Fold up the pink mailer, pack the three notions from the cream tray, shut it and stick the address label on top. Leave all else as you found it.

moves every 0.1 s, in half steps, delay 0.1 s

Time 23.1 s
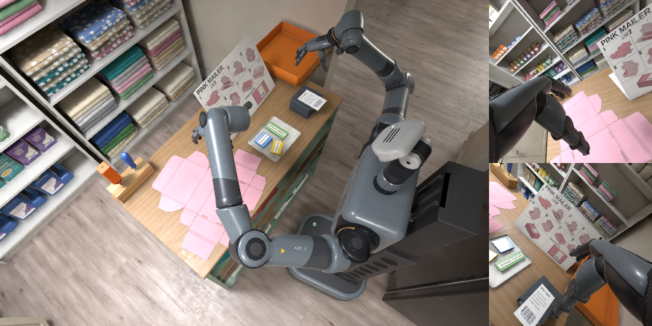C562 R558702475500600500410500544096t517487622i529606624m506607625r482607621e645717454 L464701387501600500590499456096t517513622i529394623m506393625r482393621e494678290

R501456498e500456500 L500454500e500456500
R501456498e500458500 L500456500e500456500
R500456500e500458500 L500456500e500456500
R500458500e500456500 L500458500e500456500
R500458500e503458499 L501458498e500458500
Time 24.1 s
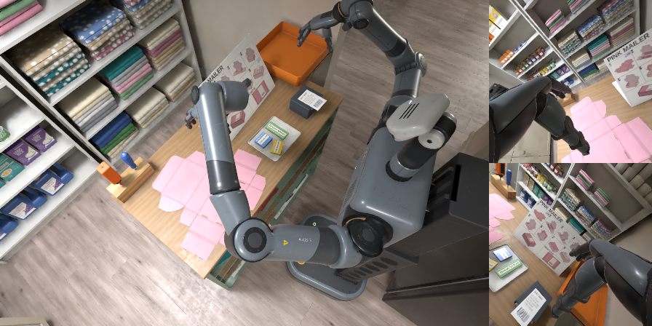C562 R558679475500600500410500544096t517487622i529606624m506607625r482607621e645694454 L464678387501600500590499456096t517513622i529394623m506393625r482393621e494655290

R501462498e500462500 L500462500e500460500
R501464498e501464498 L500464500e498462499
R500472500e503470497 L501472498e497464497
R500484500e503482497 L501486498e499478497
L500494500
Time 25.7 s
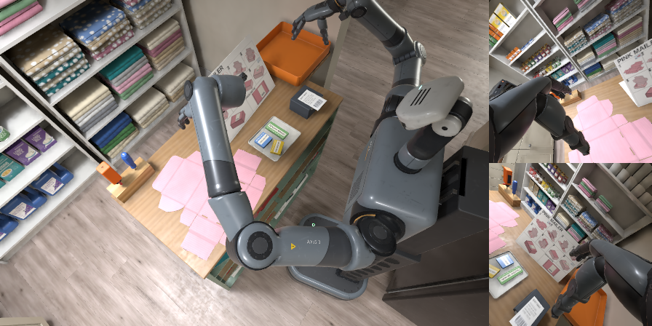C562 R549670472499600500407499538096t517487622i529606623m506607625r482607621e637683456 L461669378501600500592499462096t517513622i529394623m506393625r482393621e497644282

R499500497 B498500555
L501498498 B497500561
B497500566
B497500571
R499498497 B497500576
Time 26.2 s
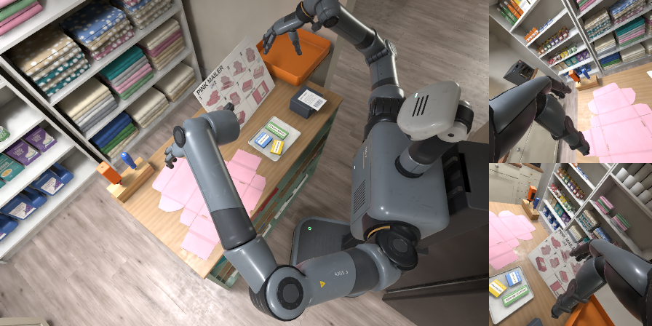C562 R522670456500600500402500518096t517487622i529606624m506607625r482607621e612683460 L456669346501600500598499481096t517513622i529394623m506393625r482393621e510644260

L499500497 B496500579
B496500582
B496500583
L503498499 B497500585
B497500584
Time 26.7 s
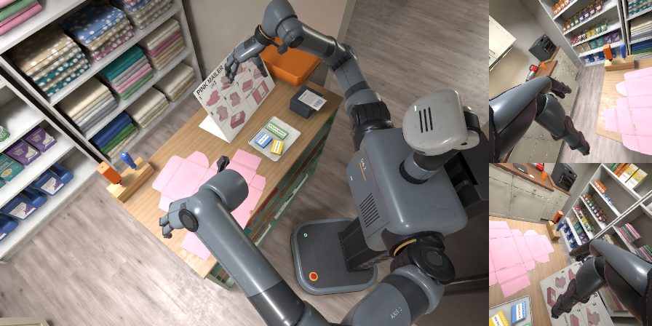C562 R491670426500600500401500488096t517487622i529606623m506607625r482607621e576683455 L459669301501600500599499511096t517513622i529394623m506393625r482393621e537644235

B496500583
B496500581
B496500579
B497500574
B497500569
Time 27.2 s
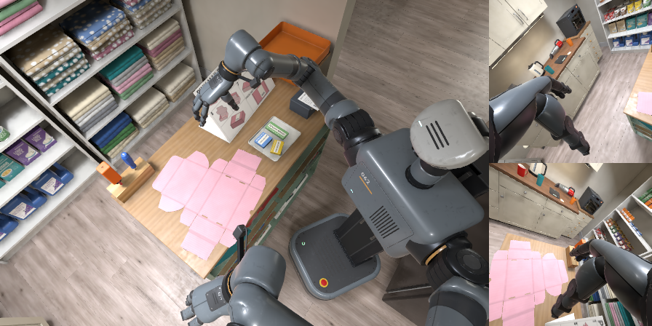C562 R469670387500600500409500459096t517487622i529606623m506607625r482607621e542683440 L477669258500600501591499540096t517513622i529394623m506393625r482393621e571644218

B497500564
L499500502 B497500558
B498500552
R501498503 B498500544
R501500503 L499500502 B498500537
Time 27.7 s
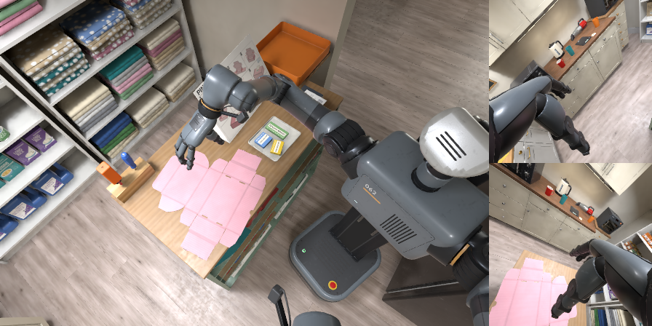C562 R461669351500600500422500438096t517487622i529606623m506607625r482607621e517683419 L500669228500600501579499562096t517513622i529394623m506393625r482393621e603644213

B499500528
R500500504 L498500504 B499500520
B499500511
R498500504 L498498504 B501500503
L498498504 B508500497
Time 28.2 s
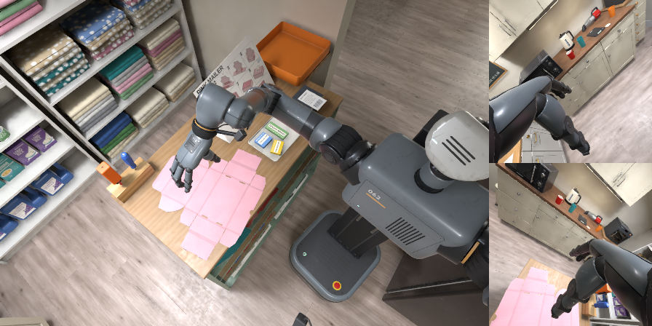C562 R461669339500600500427500432096t517487622i529606623m506607625r482607621e512683413 L509669220500600501573499568096t517513622i529394623m506393625r482393621e611644213

B518500494
B528500490
B538499487
B547499484
B554499484
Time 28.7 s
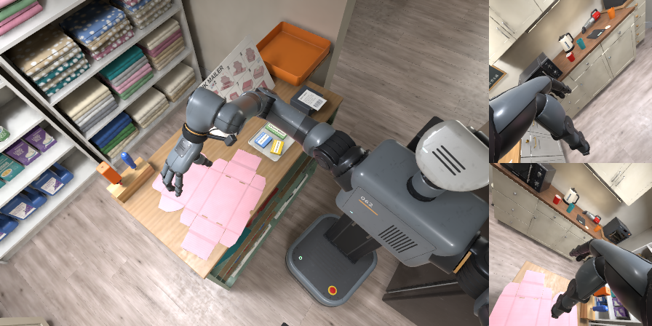C562 R453669336499600500426499433096t517487622i529606623m506607625r482607621e505683408 L499668215500600500575500566096t517513622i529394623m506393625r482393621e600644205

B559499484
B562499482
B565499482
B566499482
B565499482
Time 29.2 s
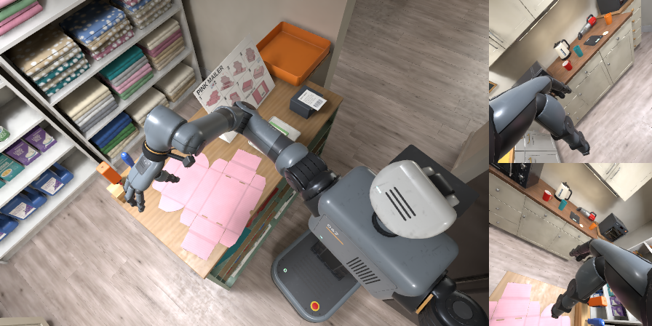C562 R427669323500600500421500439096t517487622i529606623m506607625r482607621e482683390 L464669200500600501579499561096t517513622i529394623m506393625r482393621e561644181

B563499482
B558499484
B551499486
B543499488
B535499491
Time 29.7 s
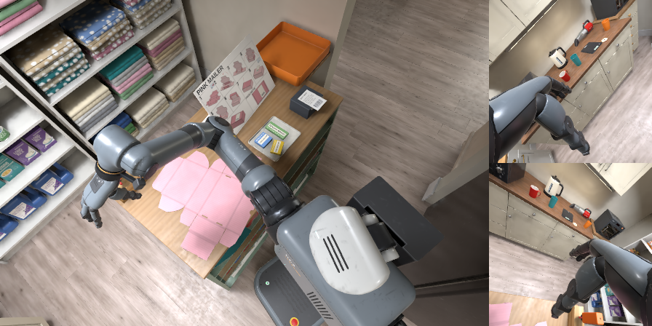C562 R404670314500600500418500443096t517487622i529606623m506607625r482607621e466683380 L434669189501600501583499556096t517513622i529394623m506393625r482393621e535644167

B525499494
B514500498
B504500499
B499500495
B497500486
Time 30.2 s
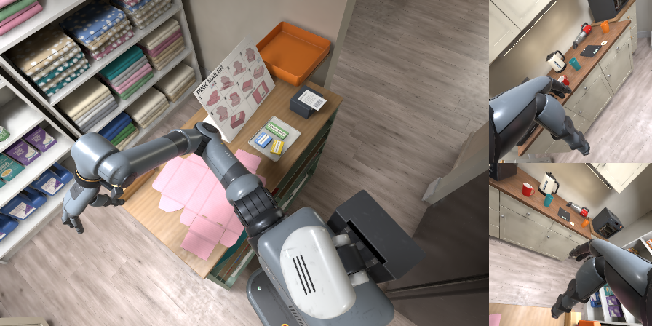C562 R395670311500600500416500445096t517487622i529606623m506607625r482607621e459683375 L422669185501600501584499554096t517513622i529394623m506393625r482393621e522644161

B495500476
R498502504 B494500466
B493500459
L500500504 B491500452
L502498505 B490500446
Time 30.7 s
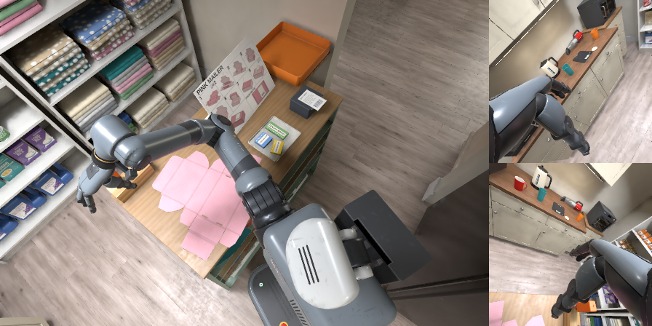C562 R403670329500600500411500455096t517487622i529606623m506607625r482607621e475683387 L416669201501600501589499545096t517513622i529394623m506393625r482393621e511644167

B489500439
B488500433
R501500503 B487501428
B486501424
B485501420
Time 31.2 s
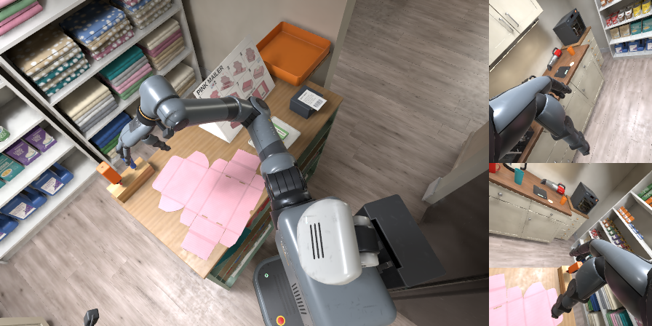C562 R422670360500600500403500474096t517487622i529606623m506607625r482607621e502683401 L408669232501600501597499525096t517513622i529394623m506393625r482393621e494644178

L502498501 B484501418
L502498501 B484501415
B485501414
B485501415
R500500500 B484501416
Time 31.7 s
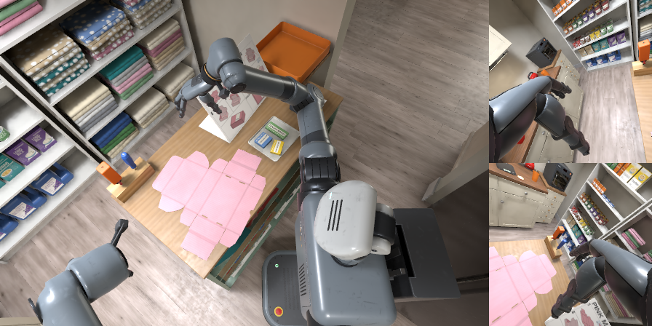C562 R465669400500600500400500508096t517487622i529606623m506607625r482607621e558683412 L409669284501600500600499492096t517513622i529394623m506393625r482393621e470644207

B484501417
B485501420
B486501424
L499500497 B487501428
B488501433
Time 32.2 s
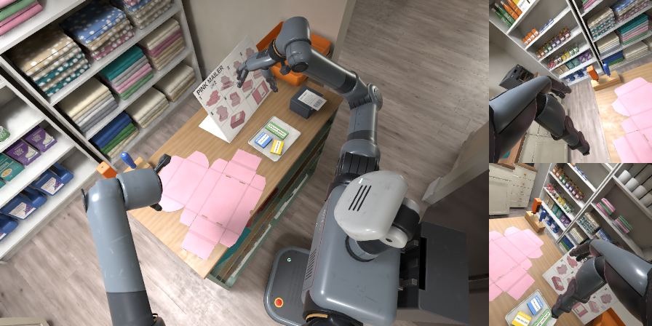C562 R511669421499600500407499536096t517487622i529606623m506607625r482607621e603684405 L424669326501600500593499463096t517513622i529394623m506393625r482393621e460644234

R496500498 B489501440
L499500497 B490501447
B491501454
R497498497 B492500462
L497500497 B494500470
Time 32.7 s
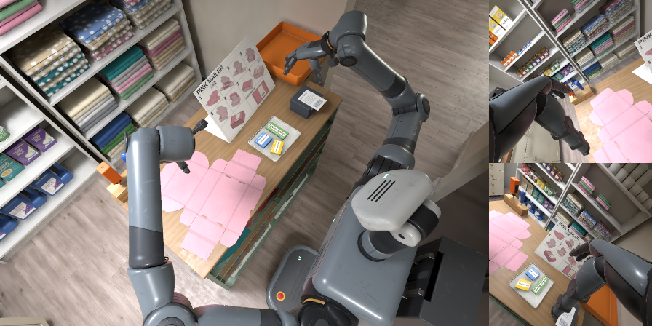C562 R546670427500600500416499555096t517487622i529606623m506607625r482607621e631683394 L441669352501600500583499445096t517513622i529394623m506393625r482393621e458644253

B496500478
B498500486
R496500500 L496502498
hold
hold
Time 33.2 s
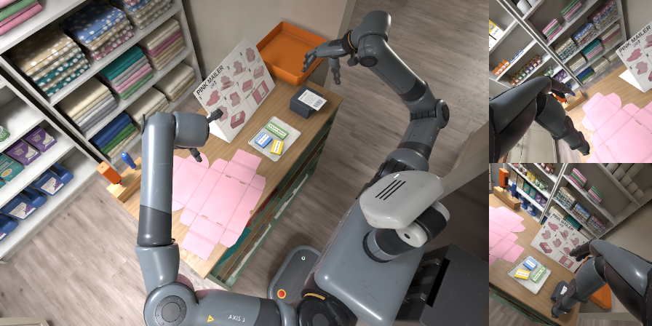C562 R555670428500600500420499559096t517487622i529606623m506607625r482607621e637683391 L447669359501600500580499440096t517513622i529394623m506393625r482393621e457644257

hold
hold
hold
hold
hold
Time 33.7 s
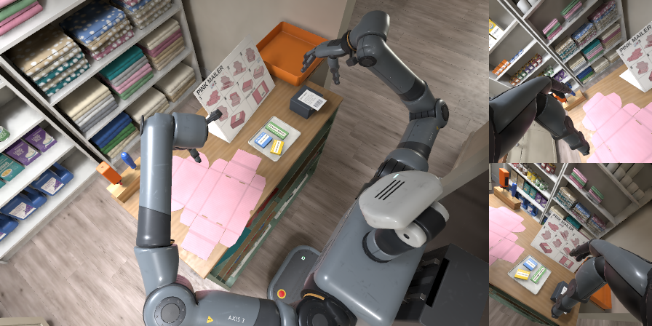C562 R555669428500600500419500559096t517487622i529606623m506607625r482607621e636683391 L446669358501600500580499440096t517513622i529394623m506393625r482393621e457644257

Lt513507497i501492496m500491498r499490497
Lt513516493i501495498m500487496r499487495
Lt513518491i501494498m500487496r499487495
Lt513513492i501494498m500487495r499488493
Lt514507494i501495497m500487494r499488493
Lt514503495i501495497m500487493r499488492
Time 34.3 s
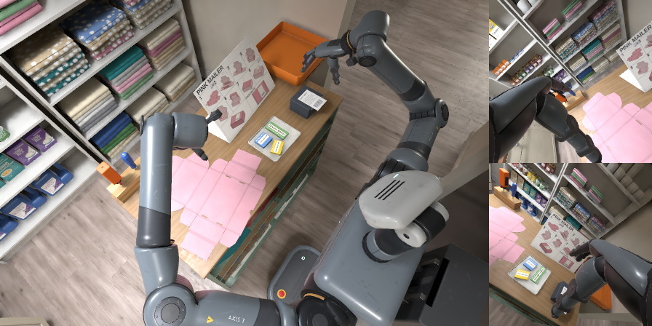C562 R555669428500600500419500559096t517487622i529606623m506607625r482607621e636683391 L446669358501600500580499440096t532529614i530388621m506378620r481378615e457644257

Lt514502495i501493496m500488493r499489491
Lt514501495i501491495m500490494r499489491
Lt514499496i501491495m500493496r499490490
Lt514499495i501492495m500495497r499492492
Lt513499495i501494496m500496498
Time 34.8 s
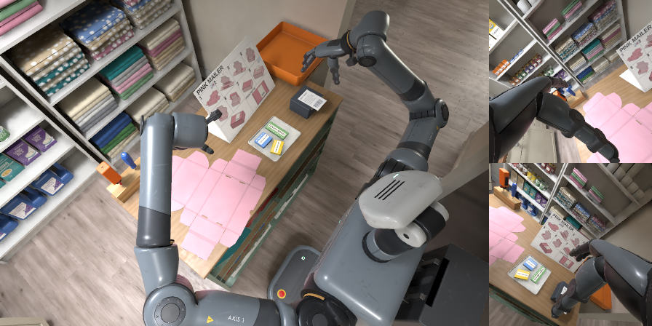C562 R555669428500600500419500559096t517487622i529606623m506607625r482607621e636683391 L446669358501600500580499440096t557532607i531376614m506360610r478359600e457644257

Lt513498494i501495496m500496498
Lt513498493i501495496m500496498
L502500501501500498500t512499492i501495496m500496497
L507504503502502495500t512498492m500496497
L517508506504506491500t512497492i501496496m500496497
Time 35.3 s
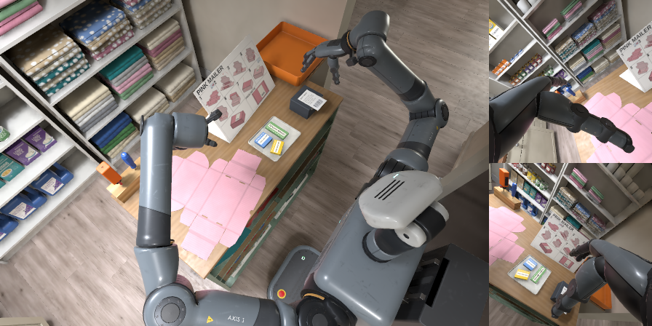C562 R555669428500600500419500559096t517487622i529606623m506607625r482607621e636683391 L446669359501600500580499440096t575529598i532370609m506354607r478356597e457644257

L526512510507510485500t512497492i501496496
L534512511511512481500t511497492i501496496m500497498e494512493
L544512515514514473500t511497491m500497497e493516490
L553510515517514468500t510498490i501496496e492522490
L559504516519516463500t509498489i501496496e491528487
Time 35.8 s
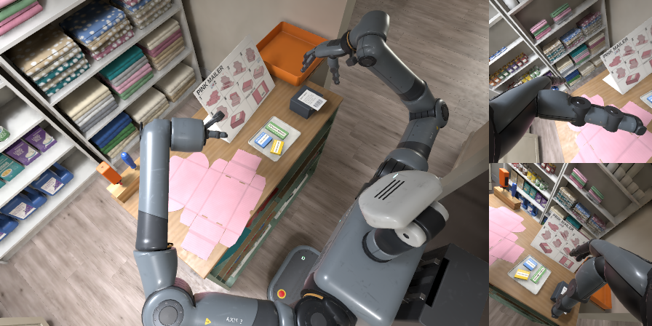C562 R555669428500600500419500559096t517487622i529606623m506607625r482607621e636683391 L456672362520598508572491432096t596520586i532366606m506348603r478356597e455649255

L563496515523516458500t508501487i501496496e490530484
L568486515527514451500t508501486i501496496e490534484
L568474511529512445500t508497488i501496496e489540480
L563460506531510441500t508496488i501496495e491540476
L553444504535506437500t507496488i500496496e492542474
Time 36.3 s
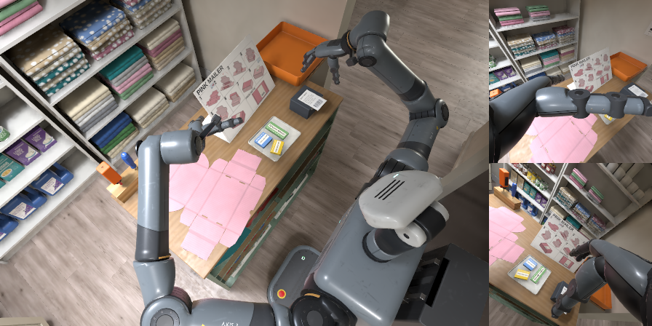C562 R555670428500600500419500559096t517487622i529606623m506607625r482607621e636683391 L473668366556580521558480421096t608517571i533362602m506347601r478356597e453656252

L539430500536502431500t506496487i500496495e493548473
L520420496536498426500t505497486e494550469
L497410492535490417500t505496487i500497497e498546466
L470400493529480401500t505494488i500500499e499548464
L441394495519470379500t505494488e501550470
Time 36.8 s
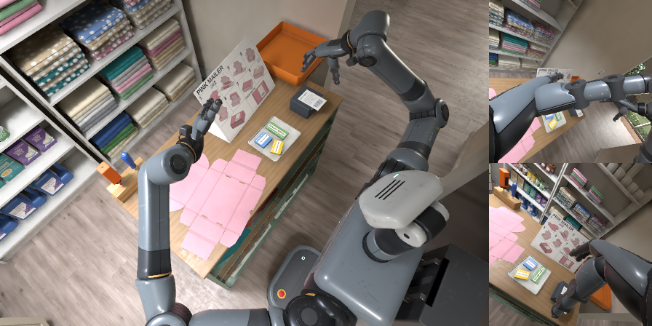C562 R555670428500600500419500559096t517487622i529606623m506607625r482607621e636683391 L482644366590511541543472414096t619508550i533356595m506347601r478356597e452670242

L410406495510466362500t504494487i500498497e502548472
L381436490503468352500t503495487i500496495e506548468
L357476486498470343500i501496495e508550467
L346522481495472342500t500502493i500497496
L345572474494472339500
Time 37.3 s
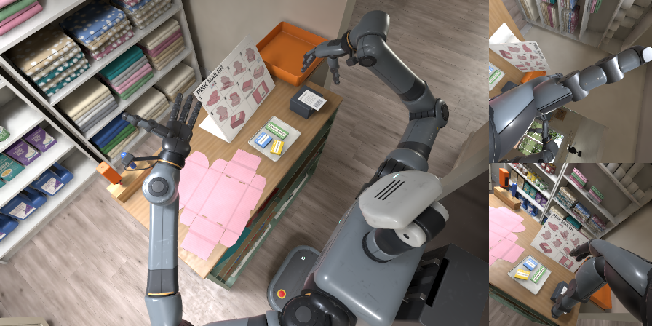C562 R555669428500600500419500559096t517487622i529606623m506607625r482607621e636683391 L454624365535428560511439421096t624496536i533356596m506347601r478356597e453679236

L361618468491470340500e514546469
L386660462486470342500e516542464
L416690453483468343500
L436704443487464343500
L449698433494460344500e520542476
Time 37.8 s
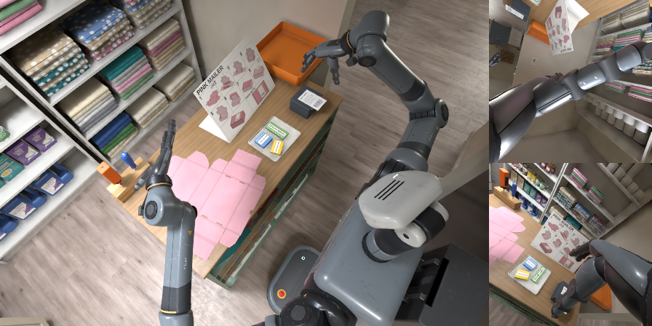C562 R555669428500600500419500559096t517487622i529606623m506607625r482607621e636683391 L415666354420485558448469421096t624498532i533356595m506347601r478356597e457692224

L467682428500458349500e521542477
L489666427501456356500e522540479
L512646429500454364500e522536479
L532624433500456373500e522532479
L542598440500458384500e522530479
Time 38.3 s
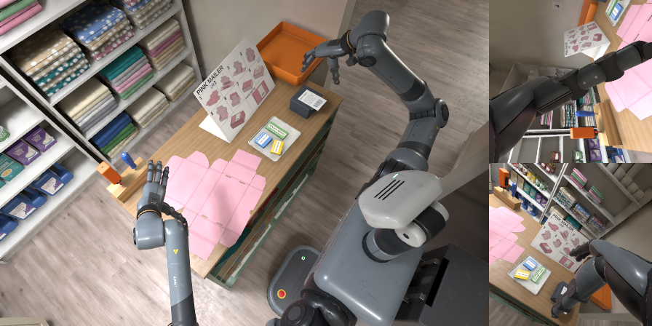C562 R555669428500600500419500559096t517487622i529606623m506607625r482607621e636683391 L412712336448580530477521405096t624498532i533356595m506347601r478356597e462701220

L545576444498462392500e522526481
L545558450499466401500e521524483
L544542456497470409500e520522485
L544530461496474417500e520520485
L540518465495478428500
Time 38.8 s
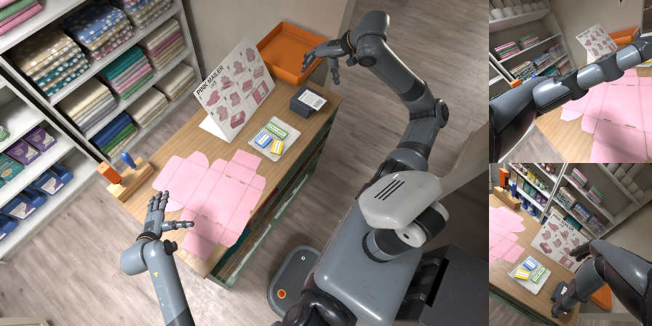C562 R555669428500600500419500559096t517487622i529606623m506607625r482607621e636683391 L429732320537590524535510407096t624498532i534356595m506347601r478356597e469709213

L534510469497482437500
L528504473498486446500
L522500479497488457500
L516498483498492466500
L512498488498494475500
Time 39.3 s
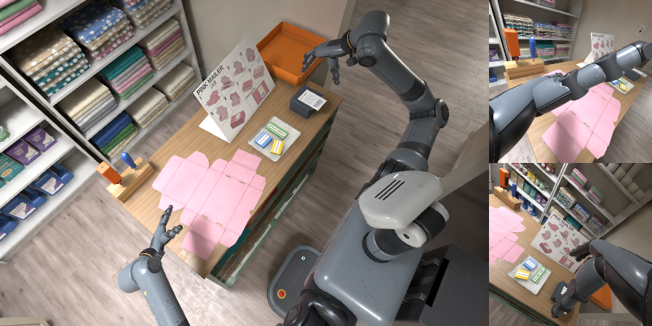C562 R555669428500600500419500559096t517487622i529606623m506607625r482607621e636683391 L437733313571564529548487413096t624498532i534356595m506347601r478356597e473711210

L505500494499498487500e506508501
L501500498500500496500e503508503
L500500500
hold
hold
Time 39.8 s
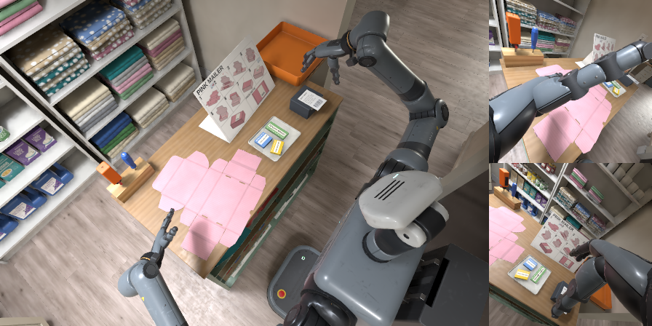C562 R555670428500600500419500559096t517487622i529606623m506607625r482607621e636683391 L439733311577556530548480415096t624499532i534356595m506347601r478356597e474713210

Rt514490496i501507497m500512497r499513495
Rt513483492i501505497m500513496
Rt513482491i501505498m500513496r499513494
Rt513488492i501505497m500513494r499512493
Rt514495495m500513494r499512493
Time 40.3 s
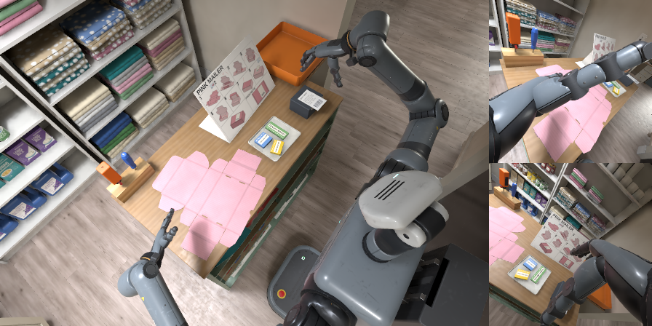C562 R555669428500600500419500559096t533470614i530611622m506622620r480622615e636683391 L439733311577556530548480414096t624499532i534356595m506347601r478356597e474713210

Rt514497496i501505498m500513494r499512492
Rt514499496i501506497m500512493r499511491
Rt514499495m500510494r499511491
Rt513497493i501505497m500508495r499510491
Rt513499494i501505497m500505497r499507493
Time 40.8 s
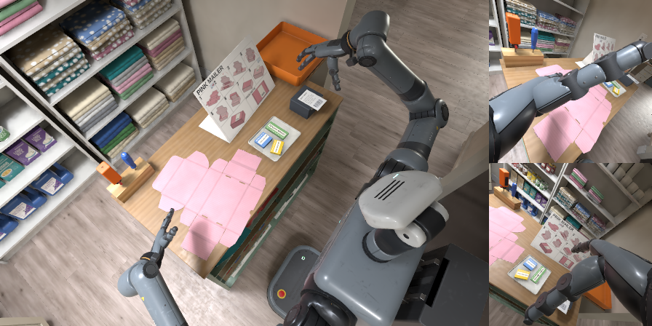C562 R555669428500600500420500559096t553469609i530617619m506640611r479640602e636683391 L439733311577556530548480414096t624499532i534356595m506347601r478356597e474713210

Rt513501494i501505496m500504497
Rt513502494i501506496m500504497
R496504498498500499500t513502493i501507495
R475520487488496501500t513502493i501509493m500503498
R453538477479490504500t512502493i501508494m500503499
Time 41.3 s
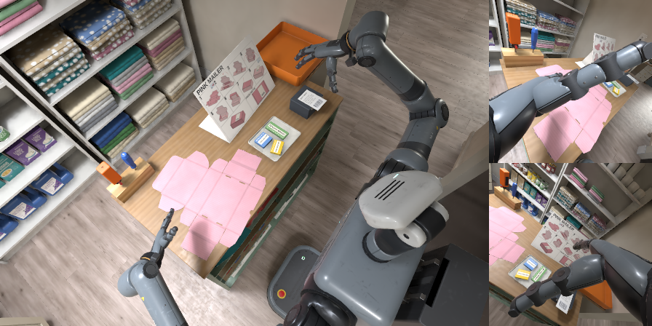C562 R554670427500600499419501559096t573471599i531625613m506646607r478644597e636683391 L439733311577556530548480414096t624499532i534356595m506347601r478356597e474713210

R442548474474488504500t512503492i501509493m500502499 L500500500
R440550473474488504500t511502491i501509492m500503498
R440550473474488504500t511503491m500504496
R442552474474488504500t511504491i501504495
R443552476473490506500t510504491i501505494
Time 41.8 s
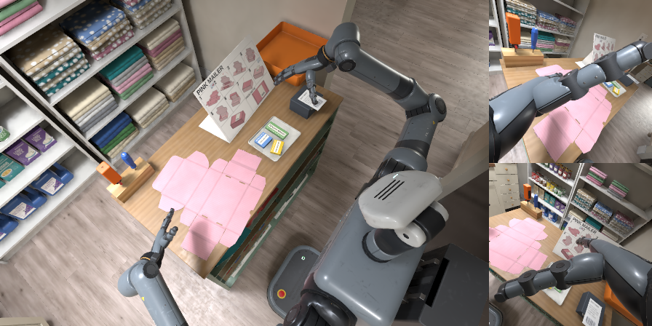C562 R537684419499596473413512547096t593476586i533638602m506652602r478644597e633680394 L439733311577556530548480414096t624499532i534356595m506347601r478356597e474713210

R441552476473490506500t510504490m500501499e482480511
R440552477475488506500t509504489e481480513
R439554479476488505500t509504489e469490519
R439554479473490506500t508504488e460514521
R438554481473490506500t508505489e450536524
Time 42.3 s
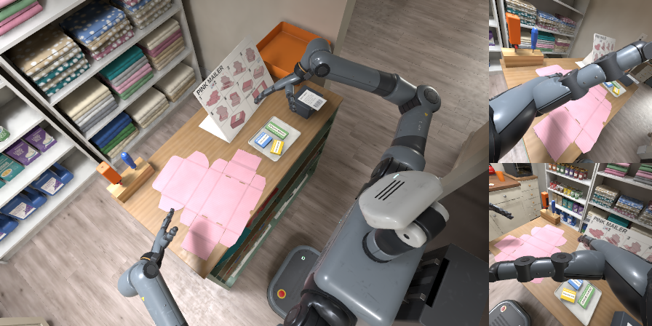C562 R521698412499587451408518534096t608483570i533642597m506653601r478644597e625677398 L439733311577556530548480414096t624499532i534355595m506347601r478356597e474713210

R436556482473488506500t507504488
R437556480474488504500t506505488
R437558480476490505500t505503487
R438558481476490505500t505504487
R438560481474488504500t505506488
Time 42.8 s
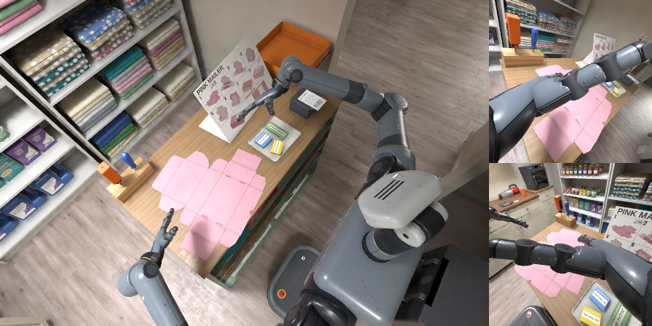C562 R505711408502574433404521520096t617490553i533642597m506653601r478644597e611689403 L439733311577556530548480414096t624499532i534355595m506347601r478356597e474713210

R438560483476488505500t504506488
R439566484476490505500t504506487
R447570485479492504500t503506487
R461578489486494502500
R476580494493496501500
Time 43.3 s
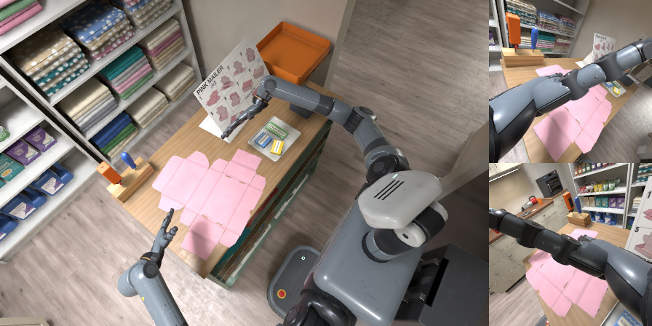C562 R490729403508558419402521505096t624501535i533642597m506653601r478644597e591703402 L439733311577556530548480415096t624499532i534355595m506347601r478356597e474713210

R491570496
R498552499
R502530501500500500500
hold
hold
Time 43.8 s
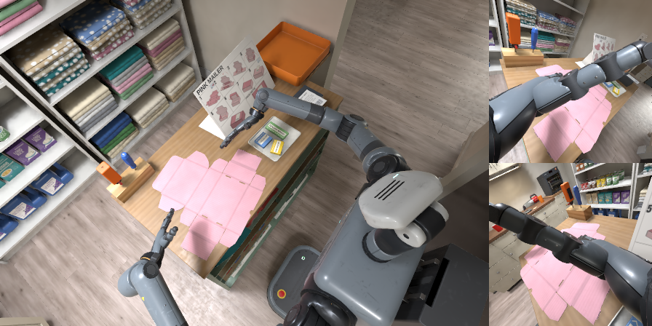C562 R488743403509555417402520503096t624502532i533642597m506653601r478644597e585709398 L439733311577556530548480414096t624499532i534355595m506347601r478356597e474713210

hold
R502528501 L503540497
R504556502 L508578497500498500500
R503566499 L511594496
R502558501502498501500 L508584497
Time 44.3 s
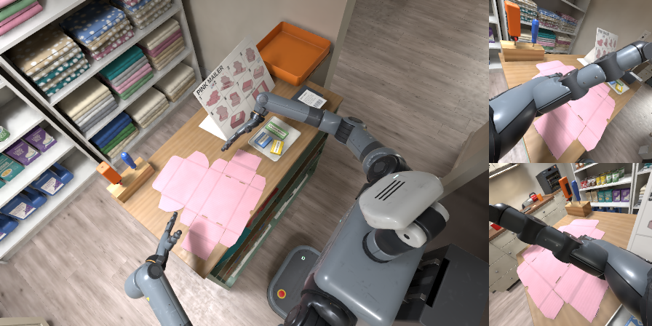C562 R488750403509555417402521503096t624502532i533642597m506653601r478644597e584711397 L440743311577556531548480415096t624499532i534355595m506347601r478356597e476716210

R503552499e488508492 L506578496
R503546499 L503568497
R502540501 L503560497
R503538499 L503554497
R501532498500500500500 L503544499
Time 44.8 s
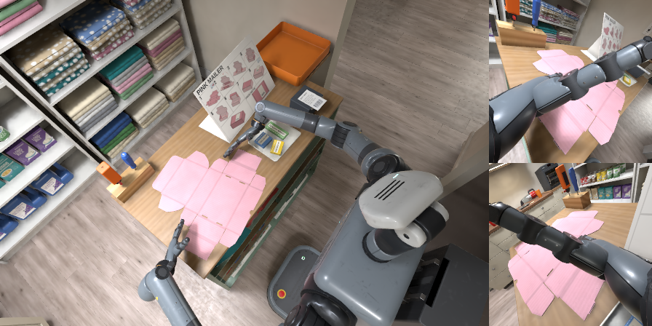C562 R489763403509556417402520502096t624502532i533642597m506653601r478644597e581715395 L442762310577555531548480415096t624499532i534355595m506347601r478356597e480722212

R501526498 L503534499
R503524499r500499501 L500518500
R502520501r500498502
Rr500497503 Lr500501501
Rr500496504 L495506502r500502502
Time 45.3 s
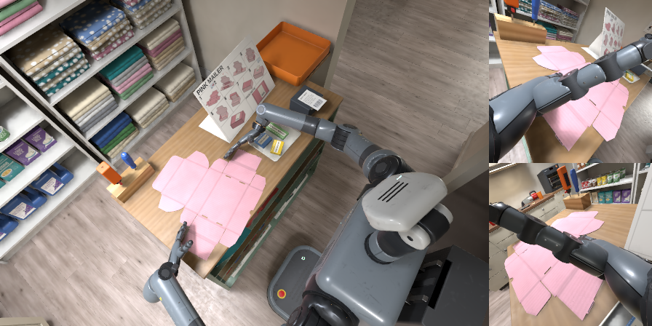C562 R489766403507558419401516503096t624502532i533642597m506653601r478645596e580716393 L443767310577556531549482415096t624499532i534355595m506347601r478355596e481724214

Rr500496504
R507512499r500496505 L502508501
R513510495 L508508497r500502502
R516506494r500496505 L511510494
R519502491r501494507 L515510491r501504505
R527502484r501492509 L525508483r501507508
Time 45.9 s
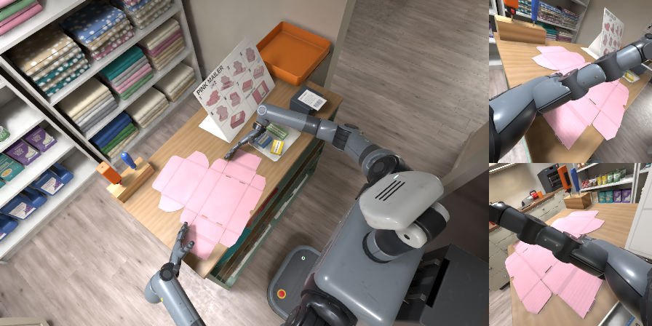C562 R490766402507558419401516503096t624502532i533642597m506653601r478647594e583717394 L443768309576557532549483414096t624499532i534355595m506347601r478354594e482724212

R536504474r501491510 L533506475
R545506468496504494500r501491510 L533506475494502493500r501510511
R551506464496508494500r501492508 L527508479494506493500r501510510
R556508464494510493500r501495505e579496496 L523508482494508493500r501510510
R559508461494510493500r500498501 L523508484494510493500r501510510
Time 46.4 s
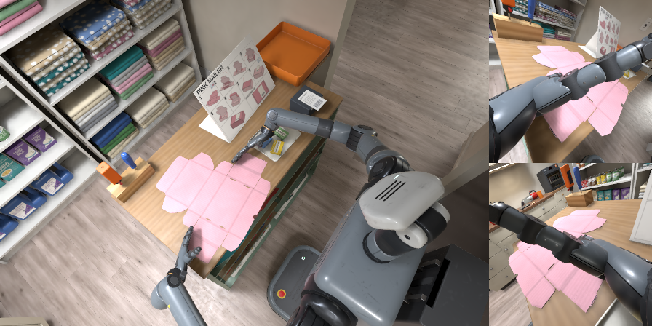C562 R499765396505558418402517506096t624502532i533642597m506653601r478643599e597718393 L450768304576557531548483414096t624499532i534355595m506347601r478355595e486724206

R560508459495510491500r500499500 L526508486494510493500r501508508
R558506458495512491500r500499501 L528508486r501506507
R557506460496512494500 L527508488493504490500r501505506
R554506463496510494500r501495506 L526508490r500504505
R546504466496508494500 L527508493r501506507
